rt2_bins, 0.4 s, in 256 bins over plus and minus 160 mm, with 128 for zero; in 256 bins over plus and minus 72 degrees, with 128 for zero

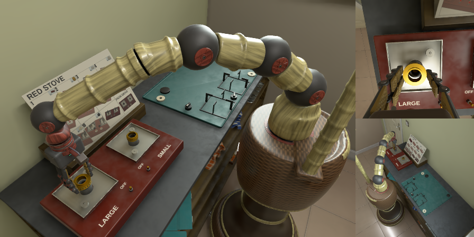R 692 440 138, 0 0 -100, -26 -97 0, 56. Base. Camera 235 768 816, 24 -70 -67, -95 -31 -2

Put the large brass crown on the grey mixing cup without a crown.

0 128 126 128 128 128 128 161 128 128 128
